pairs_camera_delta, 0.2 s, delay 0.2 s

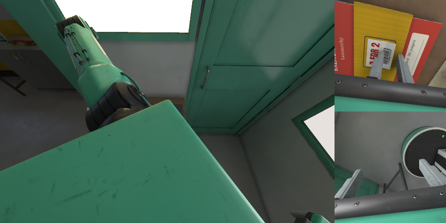R 454 436 430, 0 58 81, -77 52 -37, 110. L -338 -41 944, 1 66 75, 8 75 -66, 25. Base. Head 60 54. Camera 783, 0 -58 -81

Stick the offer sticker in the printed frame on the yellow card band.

R: position x=+0 y=+0 z=+0 | L: position x=-1 y=-6 z=-1 rotation rx=+3.5 ry=+0.1 rz=+0.3 grip=-1 | base forward=+0 left=+0 turn_left=+0.0
